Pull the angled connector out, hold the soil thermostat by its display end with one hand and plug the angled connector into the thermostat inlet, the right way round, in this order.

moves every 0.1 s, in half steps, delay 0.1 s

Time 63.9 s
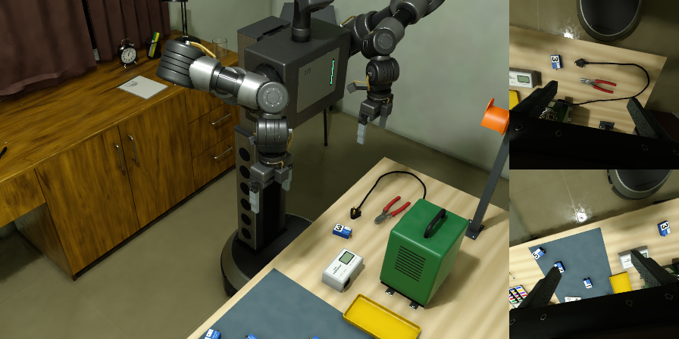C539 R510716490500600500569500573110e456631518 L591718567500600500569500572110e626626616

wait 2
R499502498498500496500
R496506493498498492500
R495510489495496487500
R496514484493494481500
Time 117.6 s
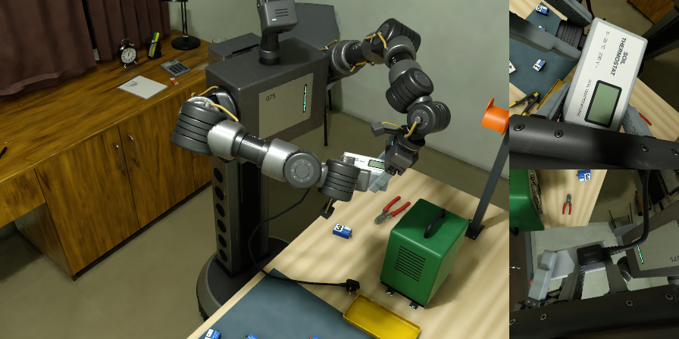C539 R557687483527556579405499532032e470643466 L574696486459590510524500597073e592635554

R512506528 L487492484497484504500
hold
R513506529505496497500 L487492484497482504500
L487494484499484503500
hold
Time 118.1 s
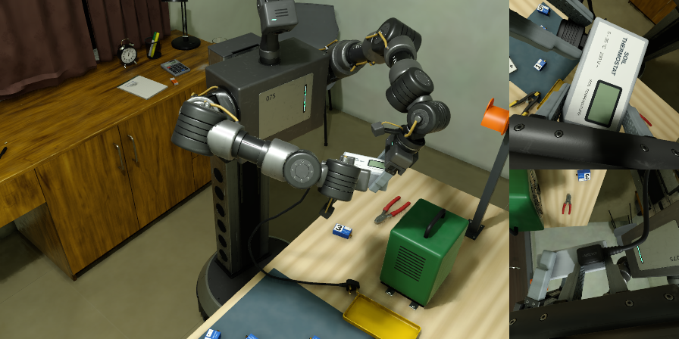C539 R557687483526556579405499532032e470643466 L574696486458590509523500597073e593635555

hold
hold
hold
R513504525 L490494489499492503500
R510504520501498497516 L491494491499500503500
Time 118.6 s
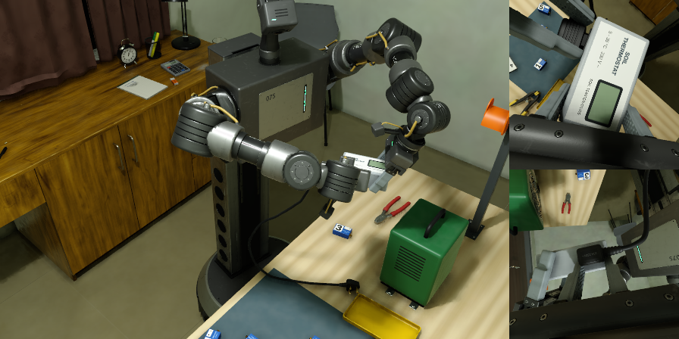C539 R557687483526555579405499532032e470643465 L574696486459591509522500598073e593635554

R506504515 L493496495501506502500
R503502510502498499500 L495498498501510502500
R500500504 L496500502503514501500
R499498498 L500502504502514499500
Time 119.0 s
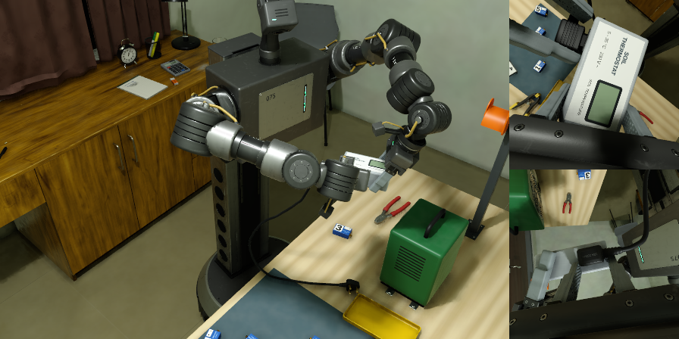C539 R557687483527555579406499533047e470643466 L574696486459590511527500596073e592635554

R499498494504500498500
R497498490505504497500 L501500502500504500500
R497498490507506496500 L500496500500500500490
R497498490507504496500 L500496500499500503490
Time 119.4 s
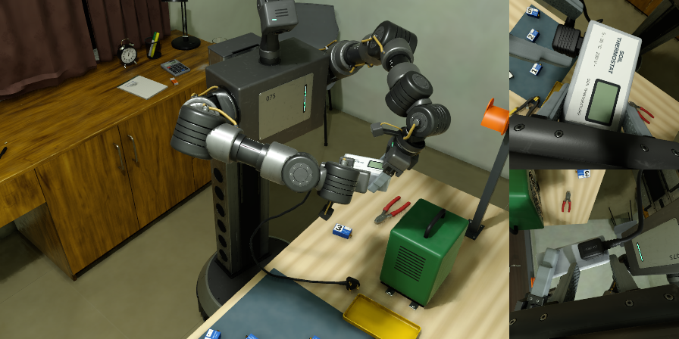C539 R557687482528553580406499533048e469645465 L574697487461591515534499594071e590636553

R497500495505502497500 L501496502499500503490
L501498502
hold
hold
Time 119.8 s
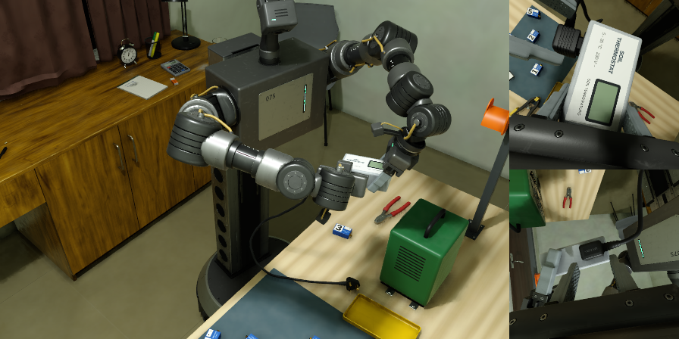C539 R556687481530550581406500535048e467647463 L574697487460591515534500594071e590636553

hold
hold
hold
hold
R500502504500504496500
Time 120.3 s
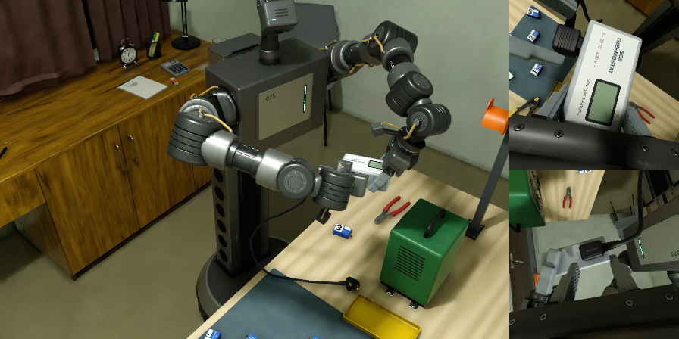C539 R556687481530550581406500535048e467647463 L574697487460591514534500594071e590636553

R501504506500506491500
R499506507501508488500e477502498
R498506505500508491500
R498506505499506494500
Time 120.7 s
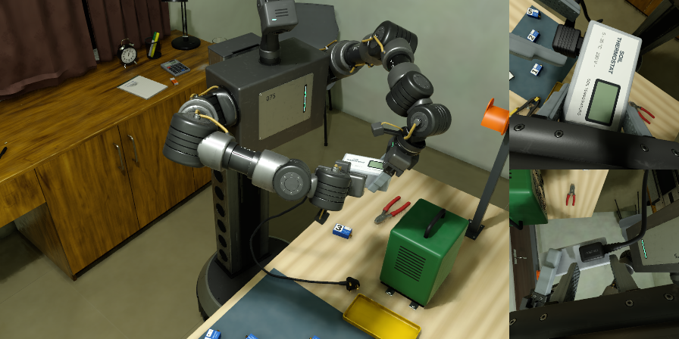C539 R556688482536548580408505539048e464648463 L574697487460591514534500594071e590636553

L501498502
R501500502
R500498500500500500460
R500498500502500499460
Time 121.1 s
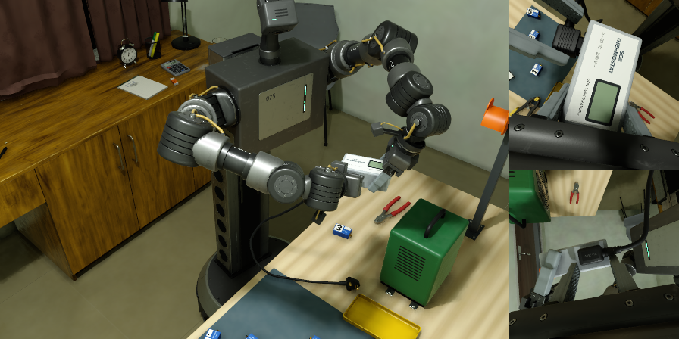C539 R556689482539548579409507541048e463647463 L574697487460591514534500594071e590636553

R500500500502500499460
R501500502500500500466
R501500502
hold
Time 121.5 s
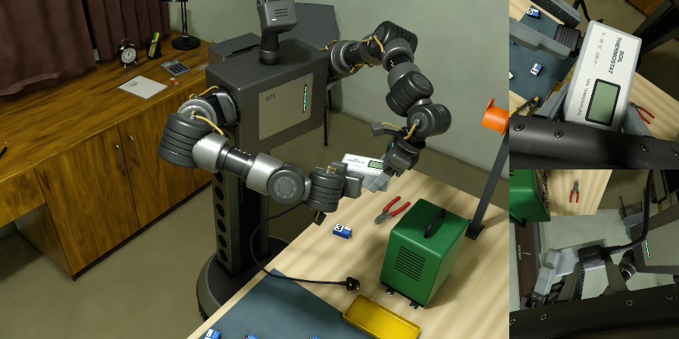C539 R556689482539547579409507541032e462648463 L574697487460591514534500594071e590636553

hold
hold
hold
hold
hold
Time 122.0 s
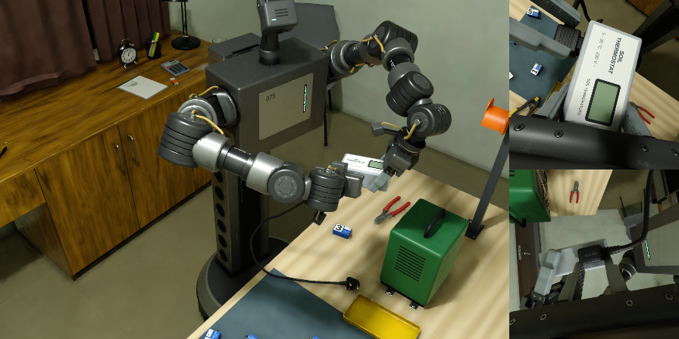C539 R556689482539547579409507541032e462648463 L574697487460591514534500594071e590636553

R501500506 L496496497501498502500
R501500511502500499500 L495496494499494503500
R503502514 L495496489499492503500
R506502517 L494496488499490503500
R508502520 L493494486497488504500
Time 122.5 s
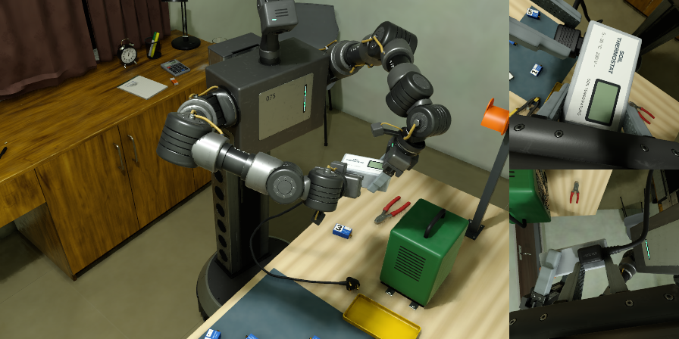C539 R556689482539547579409507541032e462648463 L574697486460590515534500594071e590636552

R510502524504498498500 L493494486497484504500
R512502528 L493494486
R513502529 L492494484497484504500
R512504528 L492494484497484504500
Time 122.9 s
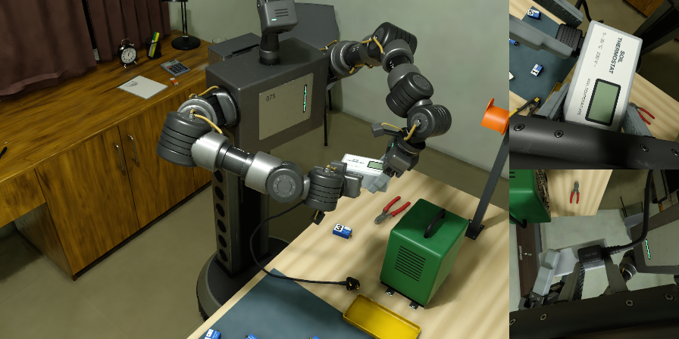C539 R556688482539547579409507541032e462648463 L574697486460590515533500594072e590636552

R512504528
hold
L491494487
hold
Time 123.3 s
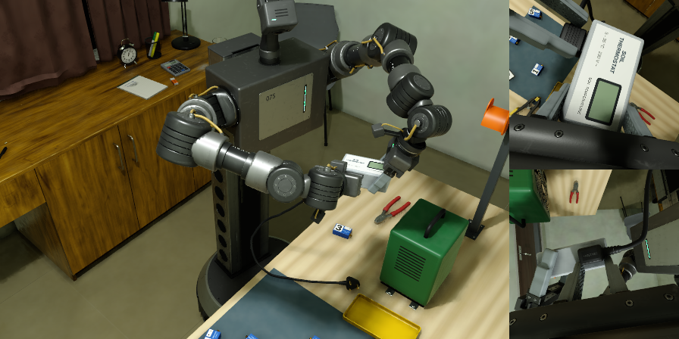C539 R556688483539547579409506541032e462647463 L574697486460590514533500594072e590637552

hold
R509504518 L493496490499490503500
R507502514 L495496494499496503500
R505502509502500499500 L497498499499502503500
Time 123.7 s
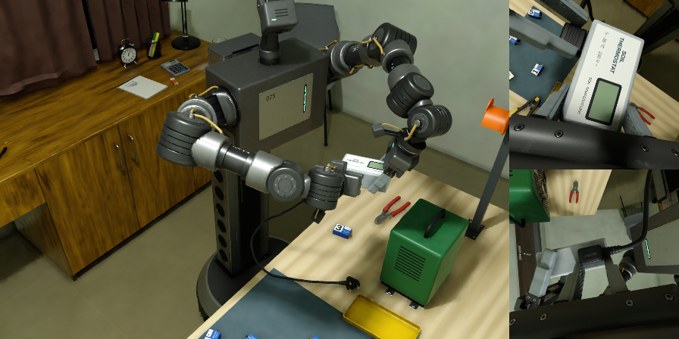C539 R556688483539547579409506541032e462648463 L574697486460590515533499594072e590637552

R502500504500500500500 L499498503501508502500
R499500498498500501500 L501500506501512502500
R496498493 L505500509503514501500
hold
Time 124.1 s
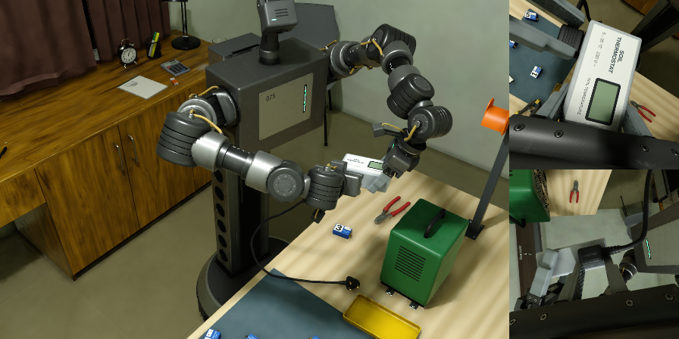C539 R556688483539547579409506541032e462648463 L574697486460590517539500592071e589637551

hold
L501500506502504499500
hold
R497498495
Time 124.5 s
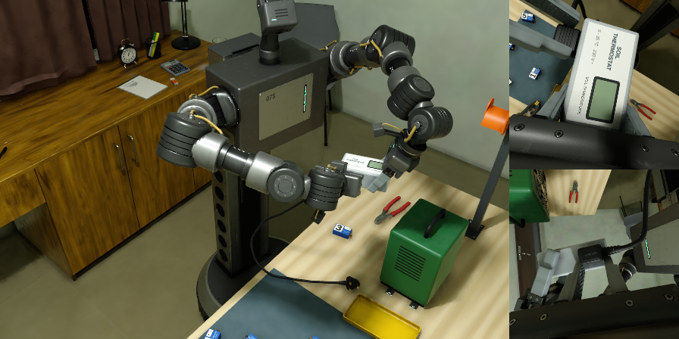C539 R556689483539547579409506541032e462648463 L575697486461590518540499592070e589637551

R498498496498500501516
R499498498500500500500 L501500502501500502500
R500498500
L502500499501498502500
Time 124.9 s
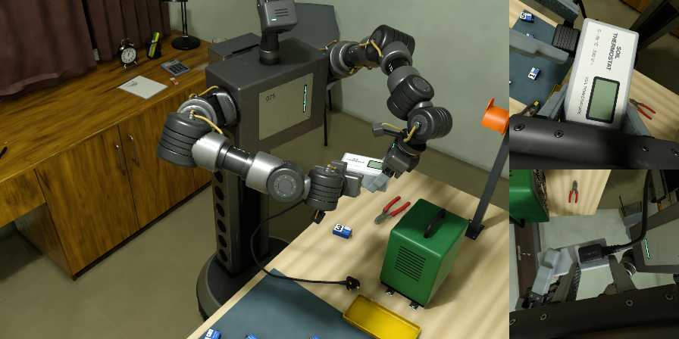C539 R556688483539547579409506541048e462648463 L575697486460590518540499592070e589638551

R498498501
R496496497
R495492491
R493488486498502501500
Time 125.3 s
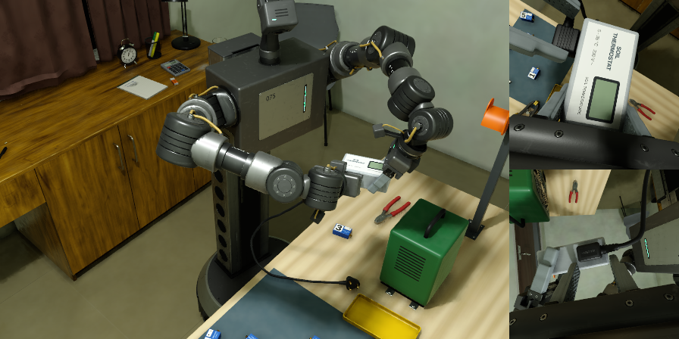C539 R555688482539547579409506541048e462648463 L575697486460590519540499592070e589638551

R486486478497506504500 L498498501
R478486471494510505500 L497500499499496503500
R472486463491514509500 L496504500499492503500
R465488455489518513500 L495508498499486503500
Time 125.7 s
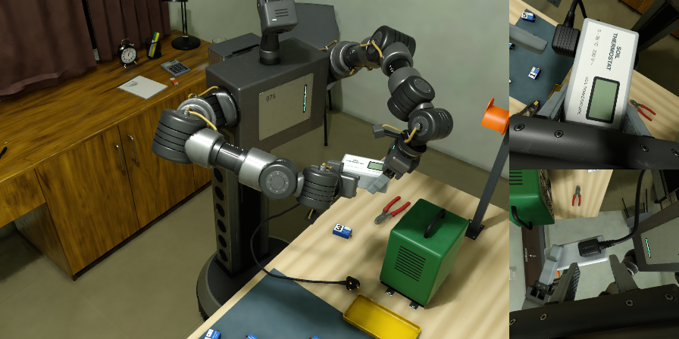C539 R552685477541550576411505545048e459646464 L575697486460590518538499592070e589638551

R461494450485522514500e464466521 L492512497501480502500
R456498446482528518500e461464525 L491516496499474503500
R453502443481530521500e465464527 L487522493499470503500
R450504442480530522500e470462529 L485526492499464503500
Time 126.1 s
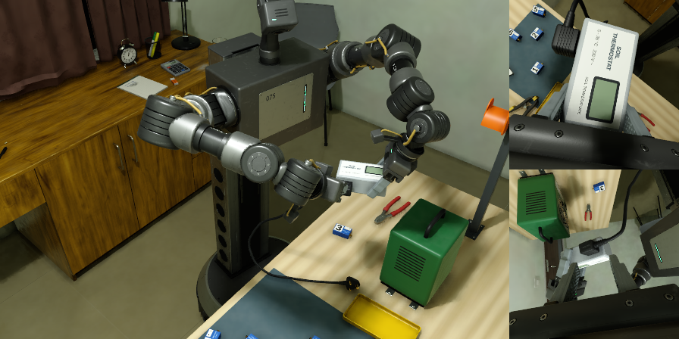C539 R543685465548563561421500561048e450638469 L572701485456589510522500598070e594638553

R455506447480530522486e476466528 L485530492499460503500
R457510452481530521500e482468525 L486530491497458504500
R464518460481528521500e485478519 L486532491497458504500
R469528471483526520500e488488511 L486530489497458504500
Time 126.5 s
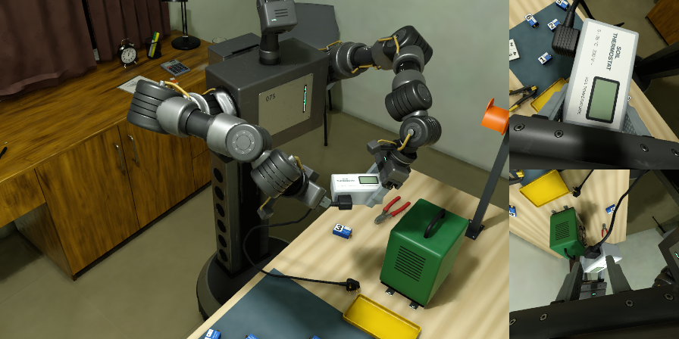C539 R535687456549576543435499576034e446633474 L570708483455589497494500600070e605642555

R480540488487524518500e489500501 L484530490499458503500
R489552501489522517500e490512494 L484532490499458503500
R497564513490520516500e494524485 L486532489497460504500
R505572522492520515500e499536476 L488534490497460504500
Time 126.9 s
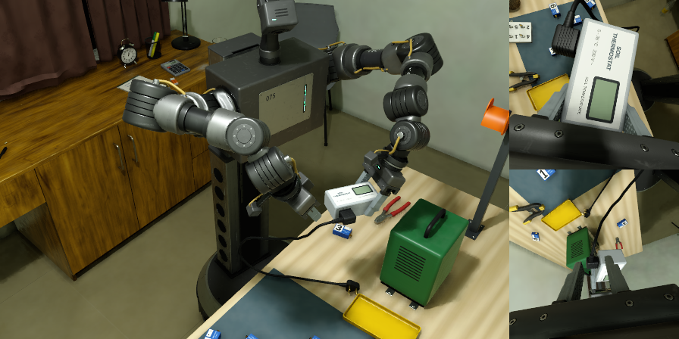C539 R532696455545584529447498585034e444635473 L566715481457588483466501594070e613648556

R510576528494518514500e505544470 L491536496497462504500
R511578530494518514500e510548468 L492544502499464503500
R509578531494518514500e517544471 L496552509498468501500
R509576531496518513500e523530479 L501558515498472501500
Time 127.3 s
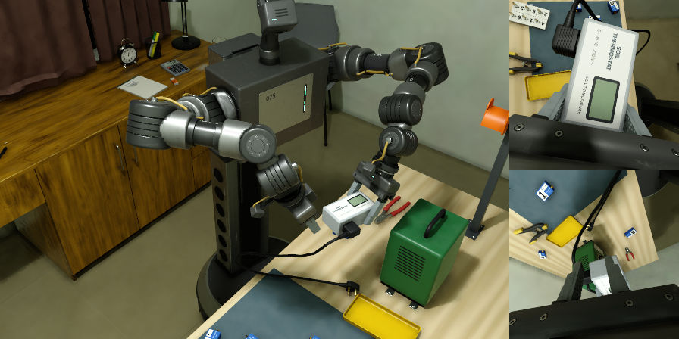C539 R534710460540589521457497590034e445641468 L565722480460588473446501584070e618653557

R510576533496518513500 L506568524498478501500
R510576533494518514500 L511574530498482501500
R512576532494518514500 L514582536498486501500e532546510
R511576530496518513500 L517586536500488500500
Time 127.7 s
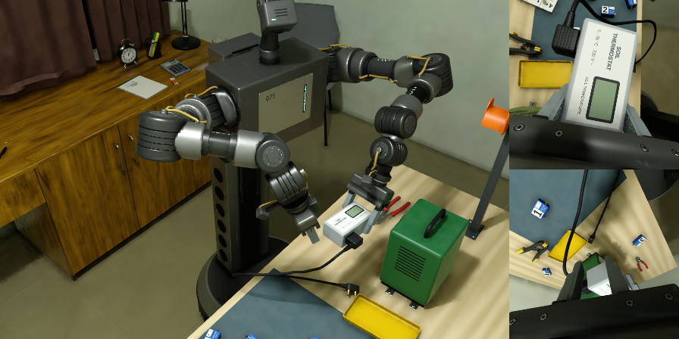C539 R536727466532594513471497596034e452647464 L567738486465588466432502574070e626663559

R509576531496518513500 L516590539501490502500
R508576532494518514500 L517590541500488500500
R509574531494516514500 L515588542500488500500
R508568529496516513500e565516496 L517586541500490500500
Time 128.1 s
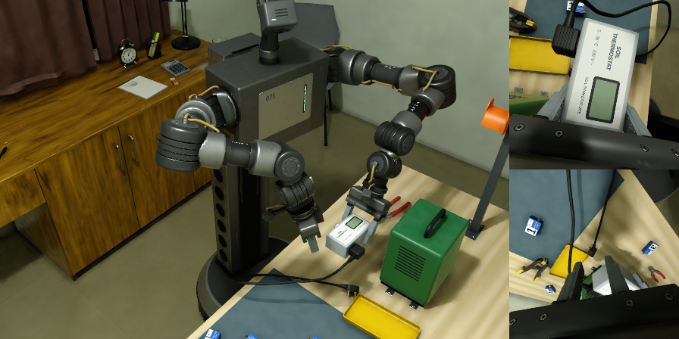C539 R538742472525597506482498598034e464651461 L570756493468588464427501568070e632675561

R507560526497514511500 L515582537498490501500
R504548521496512509500 L513572534498490501500
R504534516496508506500 L510560528500492500500
R501522511498506505500 L507548523500494500500
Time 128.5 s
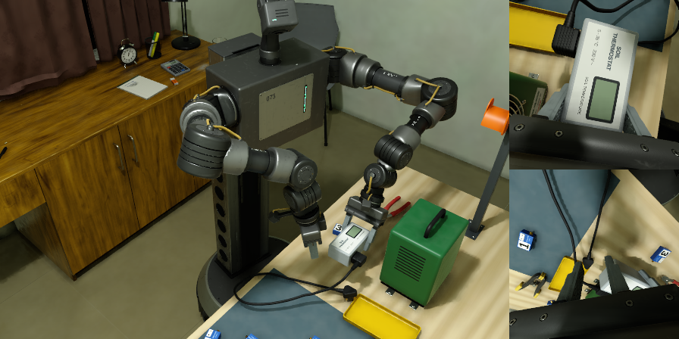C539 R539752476518598502491500600034e474654461 L573771500470588462422501563070e636686564

R501512506 L506536517
L504522512
L503510505
L502504504499498498500
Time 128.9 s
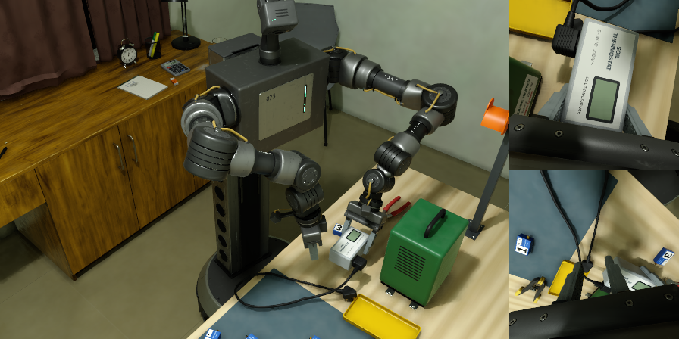C539 R539754477517599501492500600034e476655461 L574776502471588462421501562070e637690566

hold
hold
hold
R499510503499502498486
R499522503501506497500
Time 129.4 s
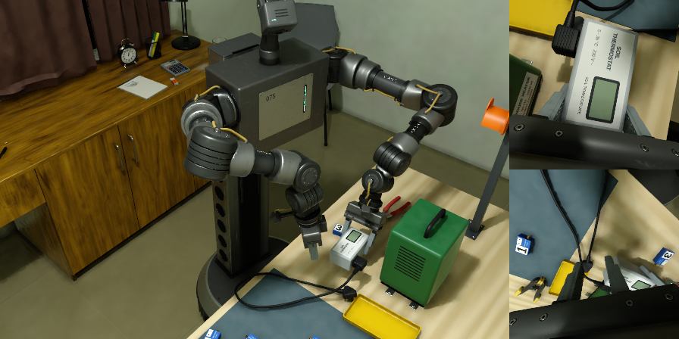C539 R539754477517599501492500600034e476655461 L574777502472588461421502561070e637690566

R499542503500512496500
R499558503499516494500
R499572507500520491500e506552486
R499580507499522489500e502574483
